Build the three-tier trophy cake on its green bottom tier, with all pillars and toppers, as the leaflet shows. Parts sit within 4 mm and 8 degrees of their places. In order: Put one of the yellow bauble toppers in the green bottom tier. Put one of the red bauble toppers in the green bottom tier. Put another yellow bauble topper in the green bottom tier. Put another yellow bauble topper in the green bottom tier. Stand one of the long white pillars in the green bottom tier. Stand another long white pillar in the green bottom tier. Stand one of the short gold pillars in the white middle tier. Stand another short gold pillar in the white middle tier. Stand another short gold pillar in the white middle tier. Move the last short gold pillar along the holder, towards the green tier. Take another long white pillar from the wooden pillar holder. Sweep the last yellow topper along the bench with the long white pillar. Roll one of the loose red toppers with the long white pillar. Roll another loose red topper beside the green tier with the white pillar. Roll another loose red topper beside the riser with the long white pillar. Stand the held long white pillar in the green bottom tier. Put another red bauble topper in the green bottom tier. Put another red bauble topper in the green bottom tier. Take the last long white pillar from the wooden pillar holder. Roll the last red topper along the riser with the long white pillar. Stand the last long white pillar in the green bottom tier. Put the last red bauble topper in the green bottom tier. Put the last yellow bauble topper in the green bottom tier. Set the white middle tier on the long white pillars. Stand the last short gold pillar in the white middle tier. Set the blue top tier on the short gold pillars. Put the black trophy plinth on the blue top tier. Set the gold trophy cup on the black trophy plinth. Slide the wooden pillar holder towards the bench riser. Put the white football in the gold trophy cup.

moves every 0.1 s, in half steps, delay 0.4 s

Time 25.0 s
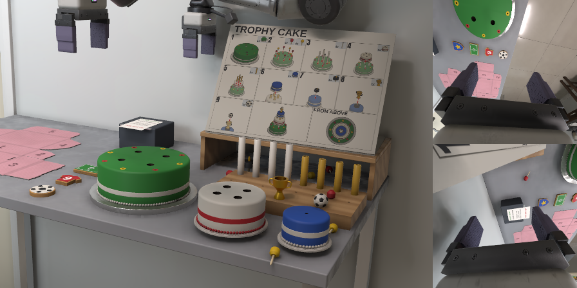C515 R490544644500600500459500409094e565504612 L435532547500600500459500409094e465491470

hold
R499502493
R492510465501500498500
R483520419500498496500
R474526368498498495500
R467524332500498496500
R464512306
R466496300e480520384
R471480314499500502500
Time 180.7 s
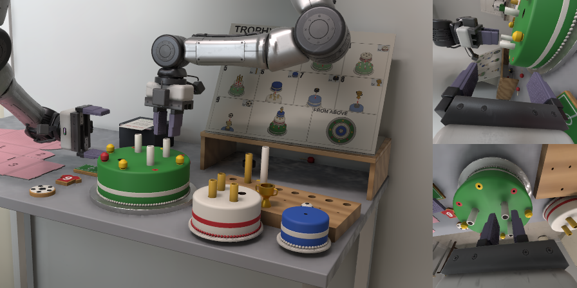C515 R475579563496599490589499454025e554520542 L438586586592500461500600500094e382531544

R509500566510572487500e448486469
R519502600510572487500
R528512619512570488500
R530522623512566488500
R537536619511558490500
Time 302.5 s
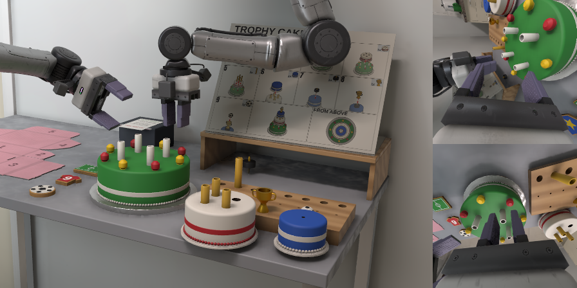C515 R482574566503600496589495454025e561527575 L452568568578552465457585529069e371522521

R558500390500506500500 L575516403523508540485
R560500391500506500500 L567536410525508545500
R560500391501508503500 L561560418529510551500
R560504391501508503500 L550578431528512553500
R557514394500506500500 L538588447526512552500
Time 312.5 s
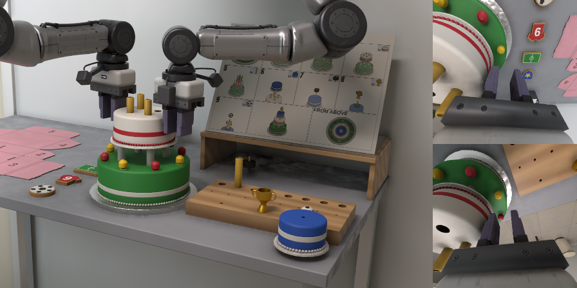C515 R483572544500600500580500440025e564517557 L445572574499600500421500561025e396520508

R500458500e500458500 L500460500e498458499
R500460500e500460500 L500462500e500458500
R500470500e499460502 L500470500e500458500
Re496476503 L500486500e500474500
R500498500
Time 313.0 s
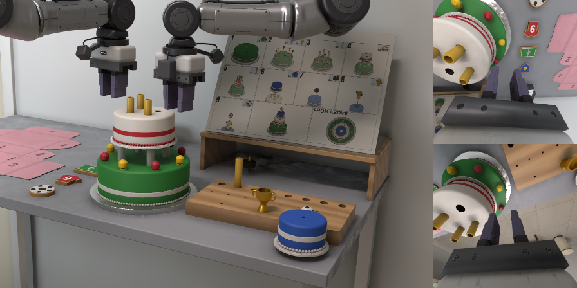C515 R483559544500600500580500440025e564505556 L445559574500600500421500561025e396508508

hold
hold
hold
R519516507500498500500 L486502478499514488500
R540538514500492500500 L470504455499530475500
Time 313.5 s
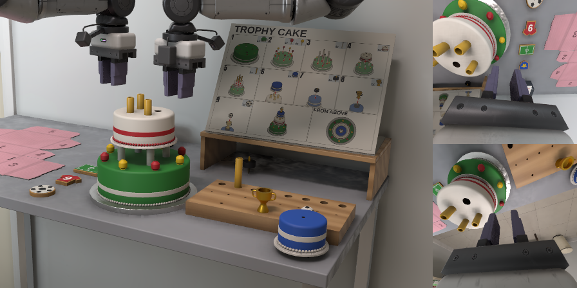C515 R483554544500600500580500440025e564498557 L445554574499600500421500561025e397501508

R560560522500488500500 L456508439500546462500
R575572529501484498500 L452510438504556455500
R585580531501484498500 L457510451509560449500
R585580531500484500500 L463508471512562446517
R583576530500484500500 L473508496515560445500
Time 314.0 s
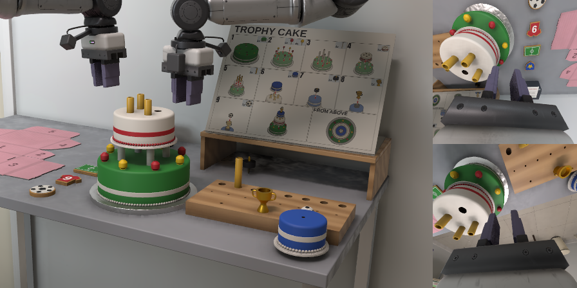C515 R489559546500600500582500443025e567497559 L441554567511599499431509572025e388498506

R573568528500484500500 L484508519519558445540
R555550519500488500500 L494508541524552445540
R534532512500494500503 L498506555524544449540e473508576
R517514506500498500500 L503502550520532463540
R505504503 L505500536514520476540
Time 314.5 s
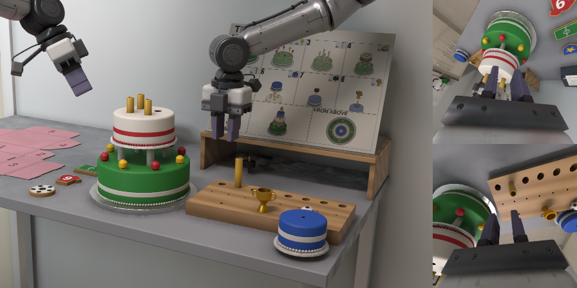C515 R511580554501600500589500455025e578493572 L432557559553584491487519597031e354483513

L503500517506510487532
L500500504503504495500
L500500500
hold
hold
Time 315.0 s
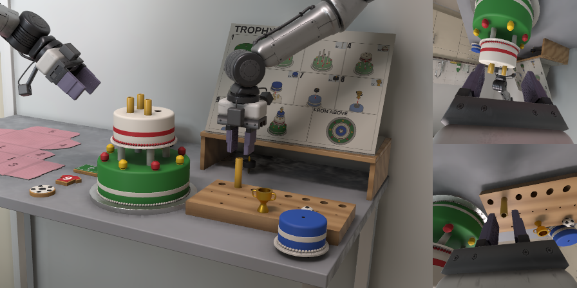C515 R517586557500600500591500459028e580492576 L432558570575565484521500598076e347484529

hold
R500522500
R500542500
R498546499
R498536499
R500520500
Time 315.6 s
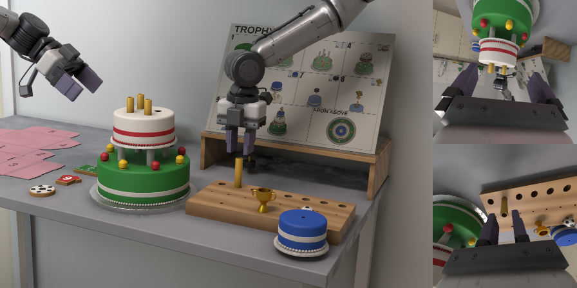C515 R517586557500600500591500459028e580492576 L431558571575564484522499598094e347485530

hold
hold
R502500501500498500495
hold
R500500500
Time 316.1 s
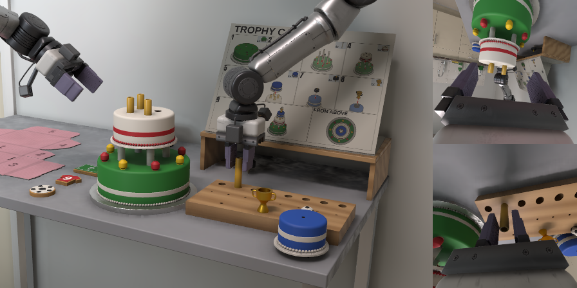C515 R517595557500600500591500459028e575495575 L431558571575564484522499598094e347485530

hold
R500500500500502500495
R500500500
R500500500500500500495
hold
R500500500500500500495
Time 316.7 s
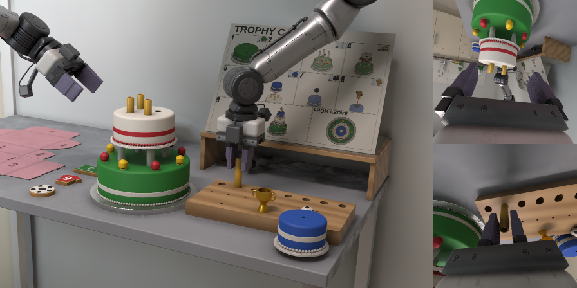C515 R517595557500600500592500460023e575495576 L432558570575564484522499598094e347485530

hold
R500500500500500500495
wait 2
R500470500
R498440499
R496410500
R488394501
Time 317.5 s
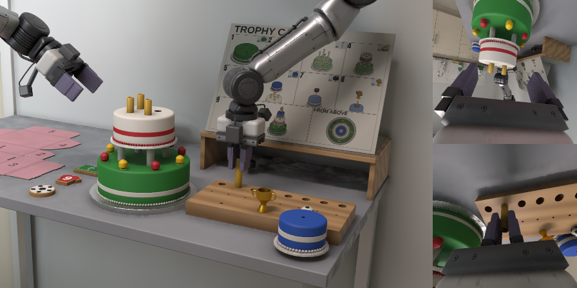C515 R517595557500600500591500459015e575495575 L432558571575564484522499598094e347485530

R484380501
R479372501
R471372504
R457378506
R428404508
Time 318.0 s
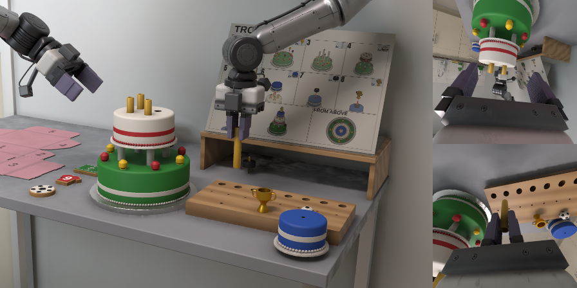C515 R515575557500600500591500459015e583490576 L432558571575564484522499598094e347485530

R397432511
R376466514
R373488515
R387500515
R406504511
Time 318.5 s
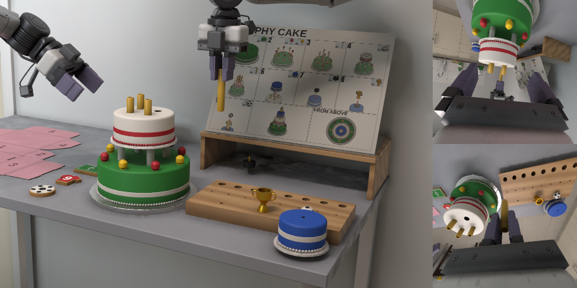C515 R502545558500600500591500459015e584488574 L432558570575564484522499598094e347485530

R441516508499500502500
R471526504
R493520501
hold
hold
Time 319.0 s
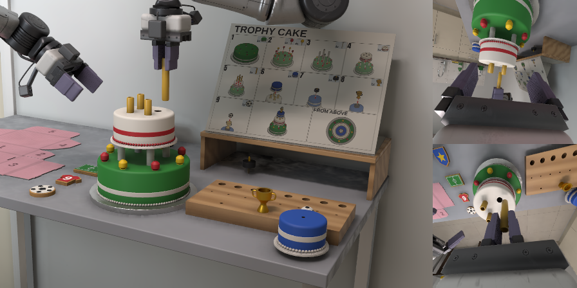C515 R473543562500600500591500460015e556504567 L431558571575564484522499598094e347485530

hold
hold
R500508500
R497516501501500498500
R499518502
R499514502
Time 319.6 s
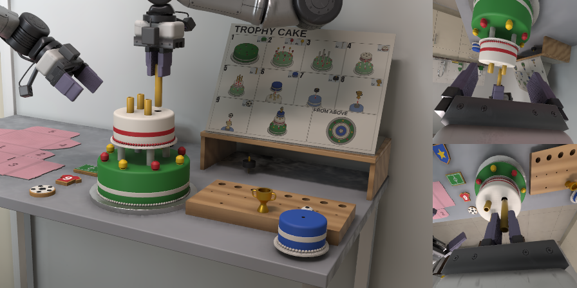C515 R471546562500600500591500459015e553506568 L432558571575564484522499598094e347485530

R502508501
hold
hold
R498518499
R498536499
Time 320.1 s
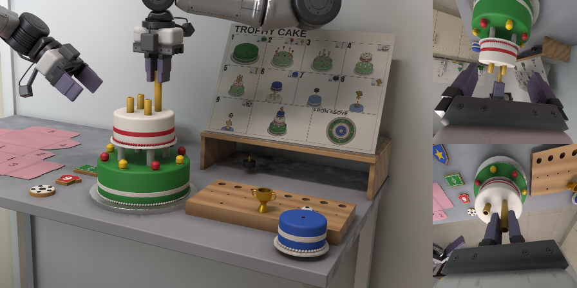C515 R471549562501600500591500459015e552506568 L432558571575564484522499598094e347485530

R500548500
R500550500
R500542500
R499528502500500500510
R500514500
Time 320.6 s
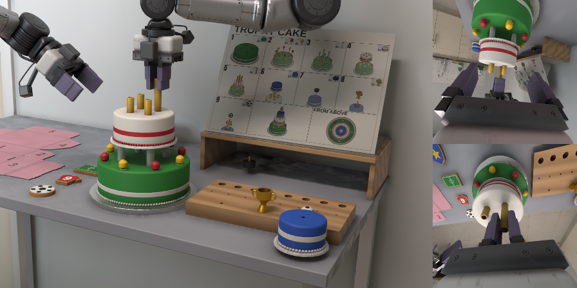C515 R471555562501600500591499460015e552506569 L431558571575564484522499598094e347485530

hold
hold
hold
hold
hold
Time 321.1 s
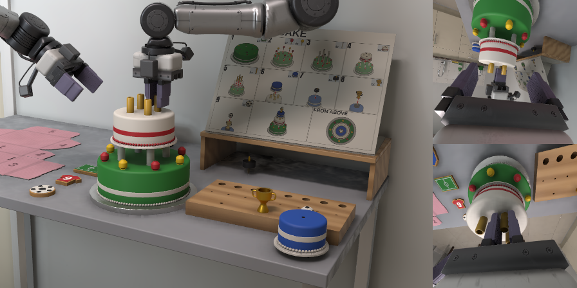C515 R471563562501600500591499460018e551506570 L432558571575564484522499598094e347485530

hold
hold
hold
hold
hold
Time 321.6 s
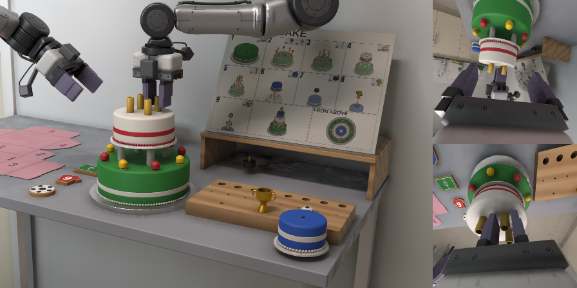C515 R471563562501600500591499460025e551506570 L432558571575564484522499598094e347485530

hold
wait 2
R500478500
R503456499
R515460487
R532476471500500500503
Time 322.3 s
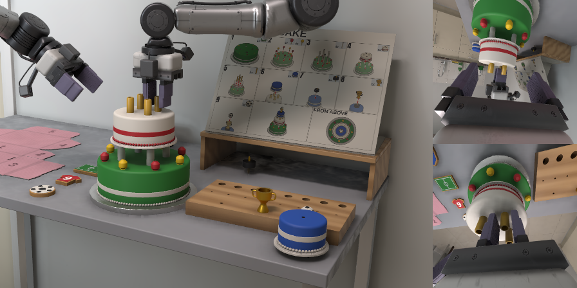C515 R471563562501600500591499460025e551506570 L432558571575564484522499598094e347485530

R553488450
R571496434500500500514
R582500424
R587502419500498500527
R589502416
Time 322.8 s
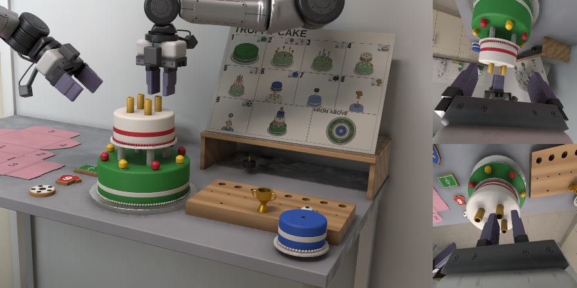C515 R474555559501600500591500459025e555505568 L431558571575564484522499598094e347485530

R589500416500500500524
R589500416
R589500416500500500519
R589500416
R589502416500498500515
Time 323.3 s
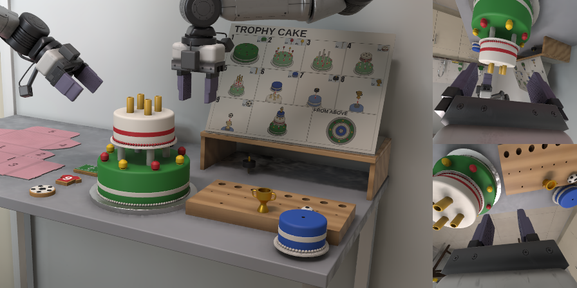C515 R495555539500600500592500460050e573494561 L432558571575564484522499598094e347485530

R588514418e527470490
R583532422500500500507
R572558432
R560580442
R546600455
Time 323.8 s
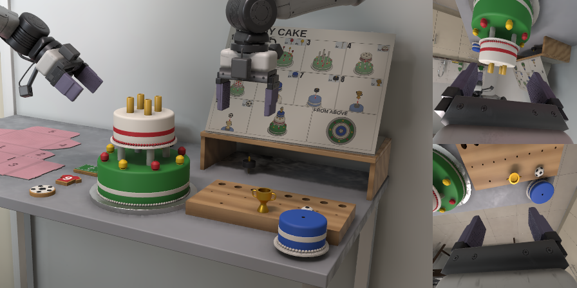C515 R519555517500600501592500460087e585482556 L432558570575564484522500598094e347485530

R535610468
R527606475498498499500
R524596478
R516570485
R509546491
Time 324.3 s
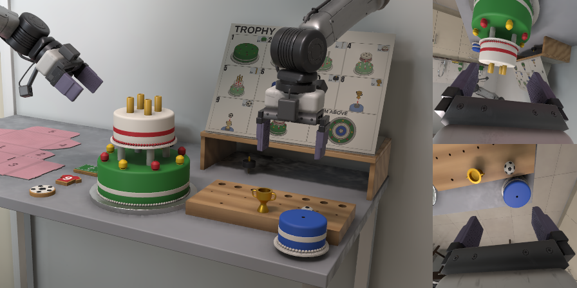C515 R538572500500600501592500460094e583482551 L432558570575564484522500598094e347485530

R506522496500500500500
hold
hold
hold
R499516502
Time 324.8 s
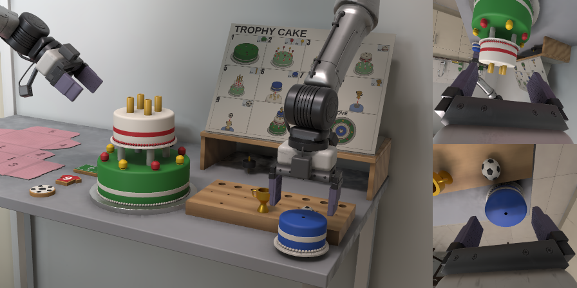C515 R544594495500600500592500461094e570490546 L431558571575564484522499598094e347485530

R501534503
R499546502
R500546500
R500538500
R500528500
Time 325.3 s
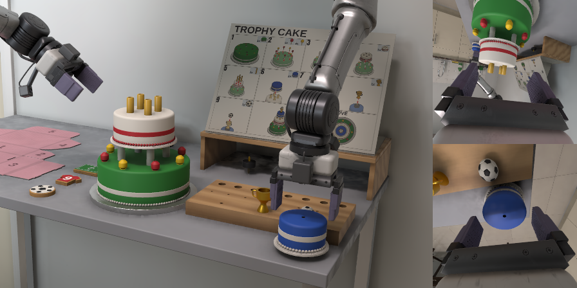C515 R544596495500600500592500461094e568490546 L432558571575564484522499598094e347485530

hold
R500504500
hold
R502500501500500500496
hold
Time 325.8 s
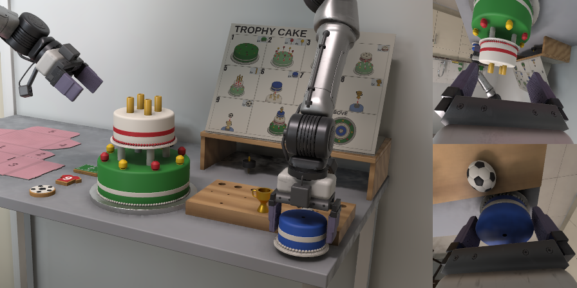C515 R544606495500600500592500461094e556495543 L431558570575564484522500598094e347485530

R500500500
hold
R500500500500500500496
R500500500
R500500500500500500495
hold
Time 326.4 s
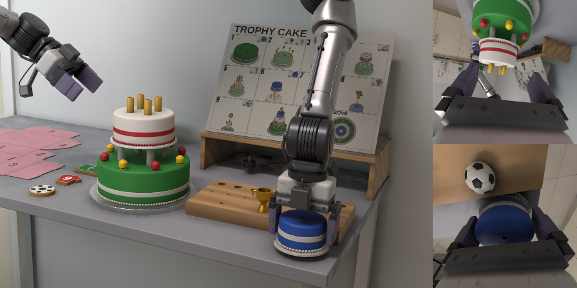C515 R544607495500600500592500461090e556495543 L432558571575564484522499598094e347485530

hold
hold
R500476500
R497448501
R495418506e585466527
R484400515e587462532
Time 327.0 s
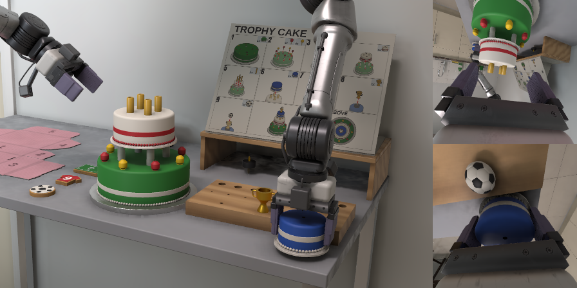C515 R544607495500600500592500461086e556495543 L432558571575564484522499598094e347485530

R477388520
R475382519
R475378519
R473380520
R468384525
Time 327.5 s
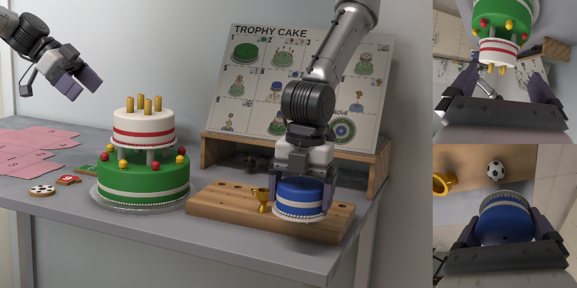C515 R542588497500600500592500461086e572489548 L431558571575564484522499598094e347485530

R459388531e532472513
R443408546
R425432560
R411460571
R404484576
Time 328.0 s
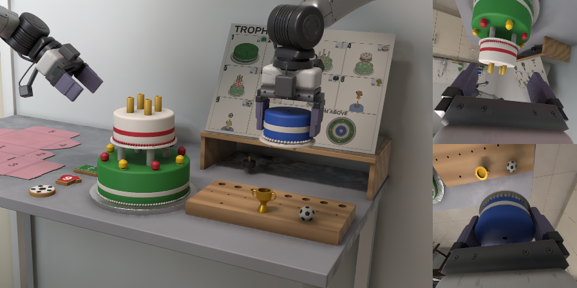C515 R534557503500600500592500461086e588477553 L432558570575564484522499598094e347485530

R402498580
R401498579
R401498577
R403500578e430558511
R403500578e423558517
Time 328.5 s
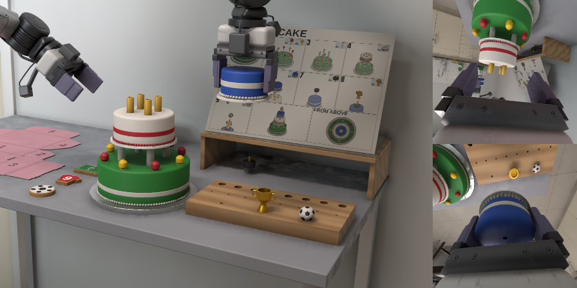C515 R513544520500600500592500461086e586480554 L432558571575564484522499598094e347485530

R403500578
R403500578
R407500575
R417500567
R435504553
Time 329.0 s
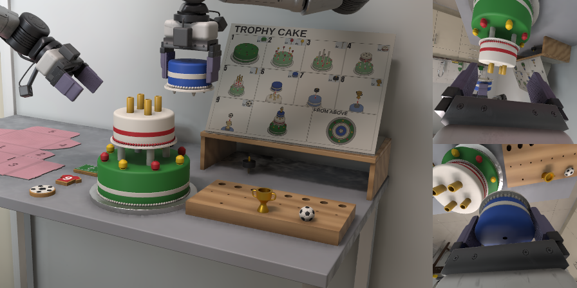C515 R486544541500600500592500461086e569494556 L432558571575564484522499598094e347485530

R460514532
R482524516
R496518505
R499506502
hold
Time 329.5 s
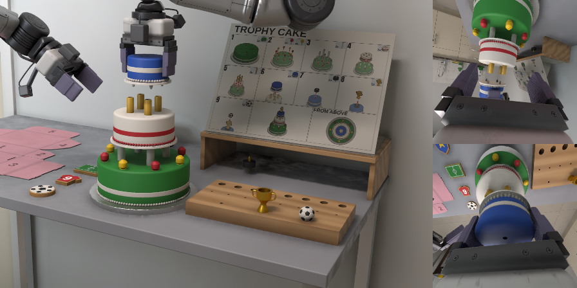C515 R465545558500600500592500461086e548505561 L431558571575564484522499598094e347484530

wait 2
R500510500500494500500
R500520500500488500500
R500520500
R500516500
hold
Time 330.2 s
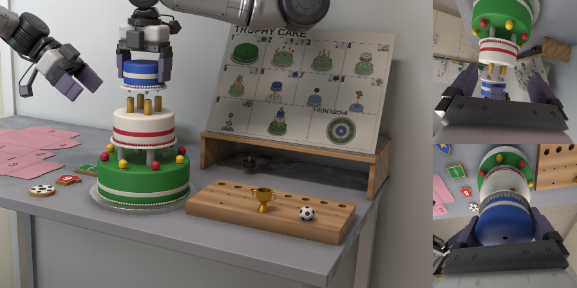C515 R464548559500600500592500461086e545506563 L432558571575564484522499598094e347484530

hold
hold
hold
R500504500
R498508499500500500510
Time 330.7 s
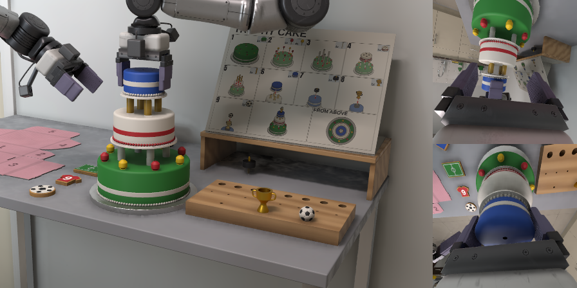C515 R464552559500600500594500466086e545507564 L432558570575564484522499598094e347484530

R498506499
hold
hold
hold
hold
hold
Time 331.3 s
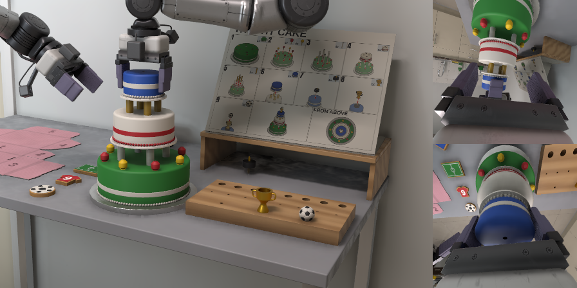C515 R464553559500600500594500466086e545507565 L432558571575564484522499598094e347484530

hold
R502474501
R502448501
R505438503504500497500
R511442505511500496500
R523452513525500490500e501498485
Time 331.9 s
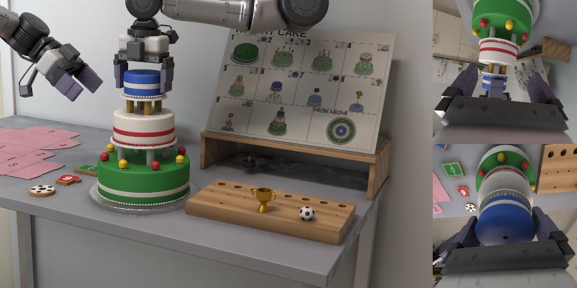C515 R464553559500600500594500466094e545507565 L432558571575564484522499598094e347484530

R542464524537502482490e509490467
R566472538548504478500e534476452
R590478549552504478475e560464449
R607486555552504478500e580452447
R614492558547502480473e587438446
